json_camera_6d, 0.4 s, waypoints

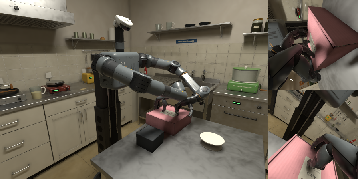R 192 144 1031, -6 93 35, -67 -30 68, 40, tips 16 19 123, 26 76 125, 6 76 125, -15 76 121. L 330 166 934, -36 78 -52, 89 11 -44, 60, tips 17 -9 123, 27 -84 124, 6 -85 124, -16 -85 121. Base. Camera 512, -1 -97 -26
{"right": {"position": [0.192, 0.144, 1.031], "rotation": [-0.743, 0.194, -0.641, -0.667, -0.300, 0.682], "gripper": 0.040, "thumb": [0.016, 0.019, 0.123], "index": [0.026, 0.076, 0.125], "middle": [0.006, 0.076, 0.125], "ring": [-0.015, 0.076, 0.121]}, "left": {"position": [0.330, 0.166, 0.934], "rotation": [0.287, 0.622, 0.729, 0.889, 0.110, -0.444], "gripper": 0.060, "thumb": [0.017, -0.009, 0.123], "index": [0.027, -0.084, 0.124], "middle": [0.006, -0.085, 0.124], "ring": [-0.016, -0.085, 0.121]}, "base": [0.000, 0.000, 0.000]}

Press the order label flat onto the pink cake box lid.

{"right": {"position": [0.214, 0.154, 1.009], "rotation": [-0.742, 0.189, -0.643, -0.667, -0.304, 0.681], "gripper": 0.043, "thumb": [0.017, 0.016, 0.123], "index": [0.026, 0.076, 0.125], "middle": [0.006, 0.076, 0.125], "ring": [-0.015, 0.076, 0.121]}, "left": {"position": [0.334, 0.171, 0.934], "rotation": [0.296, 0.620, 0.727, 0.891, 0.095, -0.443], "gripper": 0.057, "thumb": [0.017, -0.008, 0.123], "index": [0.027, -0.079, 0.125], "middle": [0.006, -0.084, 0.124], "ring": [-0.016, -0.085, 0.121]}, "base": [0.000, 0.000, 0.000]}
